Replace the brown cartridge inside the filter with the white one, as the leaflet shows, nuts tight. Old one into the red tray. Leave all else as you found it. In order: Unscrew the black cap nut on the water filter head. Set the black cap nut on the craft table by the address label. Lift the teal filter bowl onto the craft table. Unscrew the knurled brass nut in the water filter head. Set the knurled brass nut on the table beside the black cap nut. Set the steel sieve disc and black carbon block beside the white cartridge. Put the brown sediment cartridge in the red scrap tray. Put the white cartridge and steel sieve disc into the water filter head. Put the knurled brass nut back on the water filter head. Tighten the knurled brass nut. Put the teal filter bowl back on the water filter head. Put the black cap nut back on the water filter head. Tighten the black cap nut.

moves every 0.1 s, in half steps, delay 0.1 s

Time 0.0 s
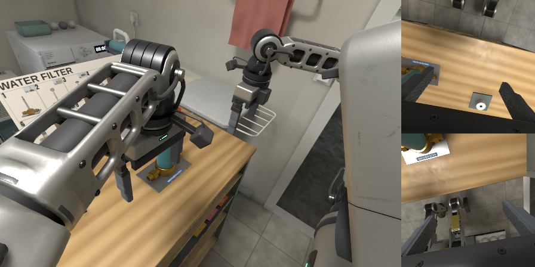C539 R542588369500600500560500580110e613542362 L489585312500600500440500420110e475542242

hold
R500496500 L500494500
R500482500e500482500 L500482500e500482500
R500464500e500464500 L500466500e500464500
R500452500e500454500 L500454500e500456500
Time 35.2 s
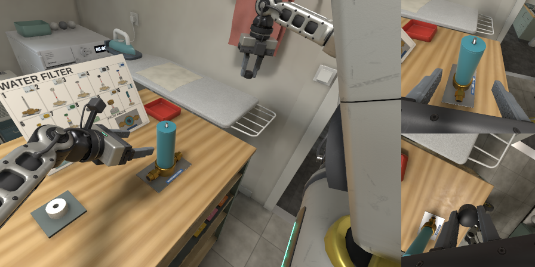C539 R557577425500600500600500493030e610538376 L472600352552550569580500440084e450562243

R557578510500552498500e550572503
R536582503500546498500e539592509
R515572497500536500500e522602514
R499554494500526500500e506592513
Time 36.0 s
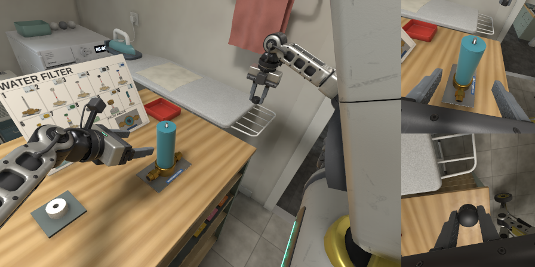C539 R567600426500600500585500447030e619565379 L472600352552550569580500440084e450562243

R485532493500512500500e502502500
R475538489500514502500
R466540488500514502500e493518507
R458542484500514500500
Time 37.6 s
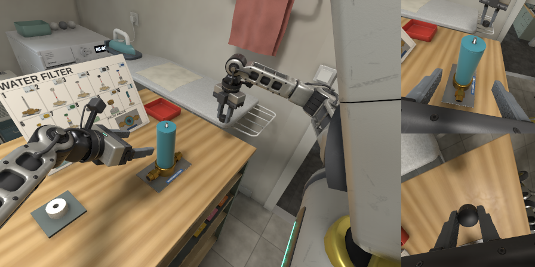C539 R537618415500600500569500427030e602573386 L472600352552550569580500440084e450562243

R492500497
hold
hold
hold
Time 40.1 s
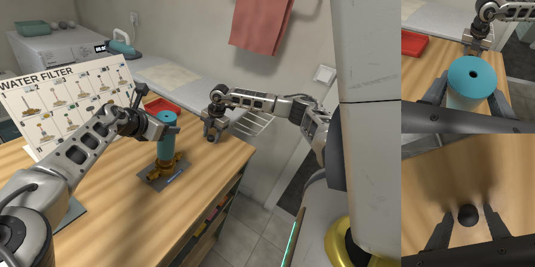C539 R530648419500600500577500436050e594582387 L490595375552550569580500440058e461560265

L500402500
L500402500
L500402498
L506410489500502500500
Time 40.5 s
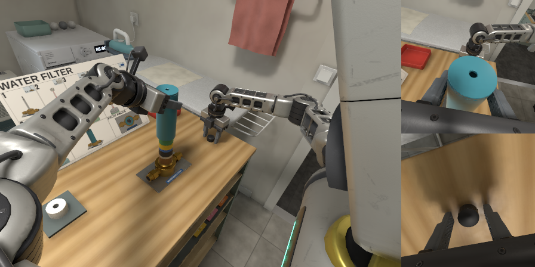C539 R530648419500600500577500436050e594582387 L490574375552550569580500440058e463548265

L513424476500504500500
L523460451502508500500
L534500427502510500500e469480437
L535546421500512498500
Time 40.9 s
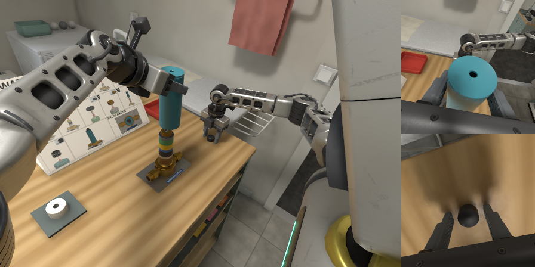C539 R530648419500600500577500436050e594582387 L494564367554550567577501437058e463542260

R500494500 L534580427498512498500
R500476502 L530604438498510500500
R496454497500504500505 L526610446500508500500
R485438483500532500500 L523614449500508500500
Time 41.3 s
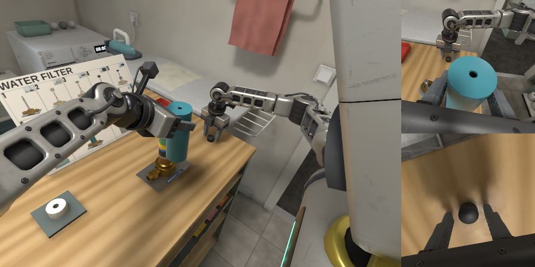C539 R530642419500600500576500435055e594581387 L502585351560550563572500431058e453550247

R473434469500564500500 L520614455500508500500
R461438458500590500500 L517608462500506500500e488554490
R454444451500604500500 L516600468500506500500
R452448449500610500500 L510586479
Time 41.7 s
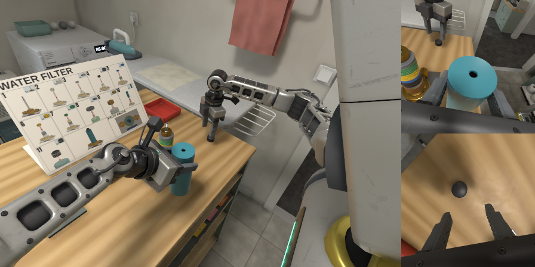C539 R522629410500600500525500403055e591579388 L506609343563549560569500427058e450562243

R452450449500612500500 L504568491
R452450449500612500500e457492504 L500544498
R453450447500612500500e453488504 L500526500
R453448447500614500500 L500512500
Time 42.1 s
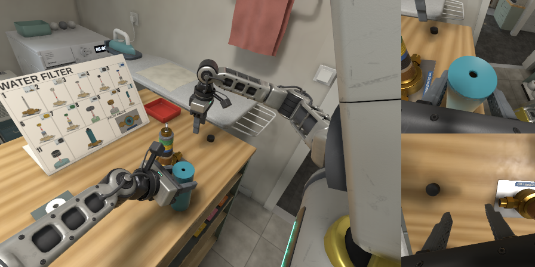C539 R512618399500600501445501416055e582578389 L506620342563549559568500427058e450570244

R453448447500614500500e449478501 L500504500498500500526
R452450449500612500500e455464500 L500502500
R452450449500612500500e456452498 L500502500500500500500
R453448447498612500500e454444496 Le500500502
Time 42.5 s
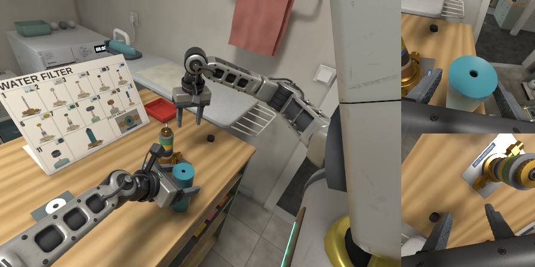C539 R502607387500600501401500485055e571571388 L506620342564550559568500427084e450570244

R453448447500612500500e451444491
R452448449500614500500e450450487
R454450451500610502500e454446484
R463460459500592502500e465442481
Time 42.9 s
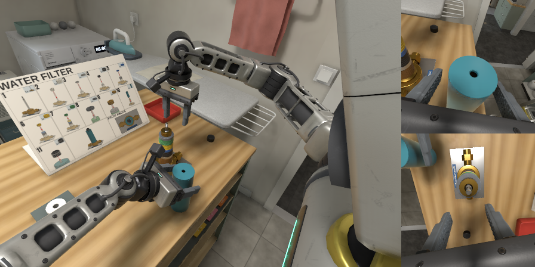C539 R492596376500600500422500563055e560559386 L506620342563550559568500427084e450570244

R471468468500568500500e475452483
R485484483500538500500e486472489
R495496495e496494497
L500500500
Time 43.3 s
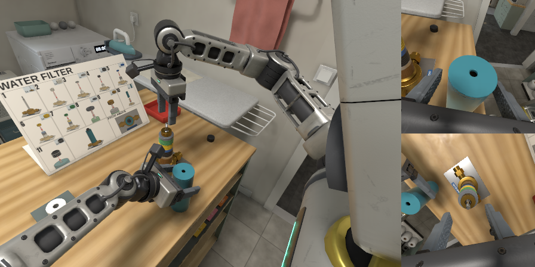C539 R488591372500600501446500584055e557552383 L506620342564550559568500427084e450570244

hold
R500504500500500500500 L496498497
R500518500500504500500 L484488485
R500536500498510500500 L469476472
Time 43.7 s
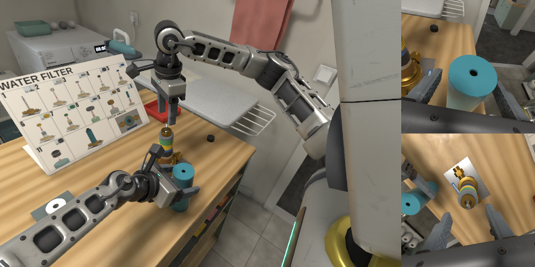C539 R488593372500600501447500585055e557553383 L505619340563550559568500427084e449569242

R500548500498512500500 L455464459
R500552500500510500500 L447460454500500500484
R500546500 L436470470502498498500
R500534500500502500500 L429488497503496496500
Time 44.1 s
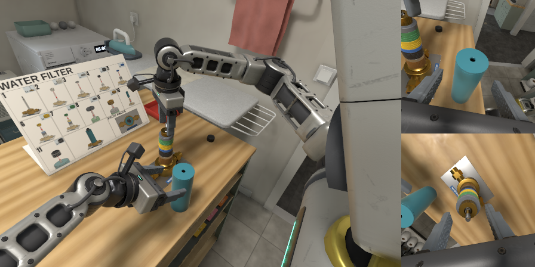C539 R488603372500600500453500588055e558558385 L493612332563549560569500428068e447567230

R500520500 L426510539505490493500
R500510500500500500460 L431528579510486490500
R500504500500500502460 L454538606512484488500
R500500502500500500466 L479538614512484490500
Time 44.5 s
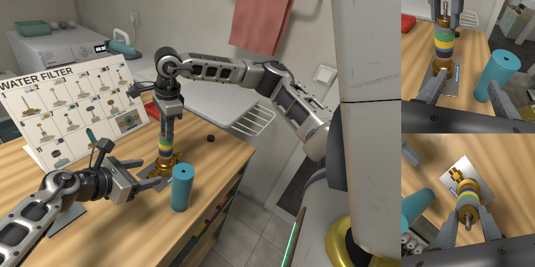C539 R488606372500600500454500589031e558559385 L479616346560541568575500434068e449579238

R500500500500500500500 L501530596512486492500
L510522569507488495500
L507510538
L503502515502498500500
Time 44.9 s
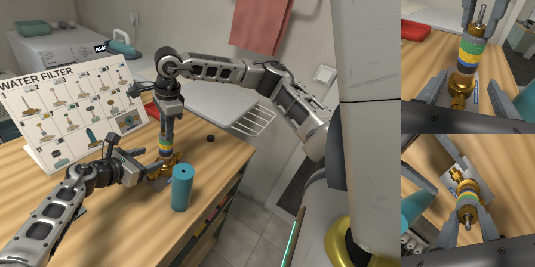C539 R488606372500600500453500588030e558559385 L480621362557535575580500440068e455587250

L500500502
R500500500500492500500
R500500500500452500500
R500500500500406500500
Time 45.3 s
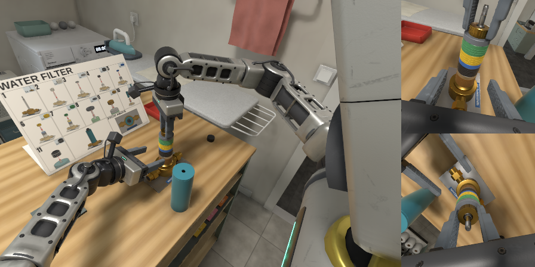C539 R488606372500600500441500581030e558559385 L480621362557534575580500440068e455587250

R500500500500384500500
R500500500500380500500
R500500500500380500500
R500500500500380500500e502498500
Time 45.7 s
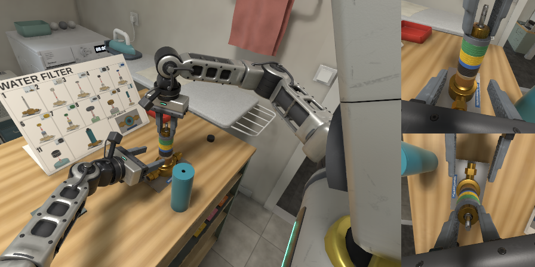C539 R488606372500600500400500506031e558560385 L480621362557534575580500440068e455587250

R500500500500380500500
R500500500498382500500
R500500500498382500500
R500500500500380500500
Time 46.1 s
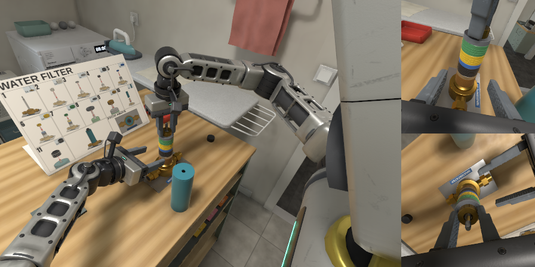C539 R488606372500600500432500427031e558561385 L480621362557534575580500440068e455587250

R500500500500380500500
R500500500500380500500
R500500500500380500500
R500500500500380500500e502498500
